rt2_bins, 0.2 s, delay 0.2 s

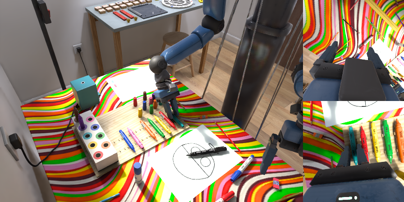R 331 -151 26, 15 52 -84, 96 -28 0, 23. L 507 281 249, 34 9 -94, 26 -97 0, 94. Base. Camera 905 205 711, -57 -47 -67, -64 77 0

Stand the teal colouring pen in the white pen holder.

0 128 128 127 128 128 128 254 128 128 128 128 128 128 0 128 128 128
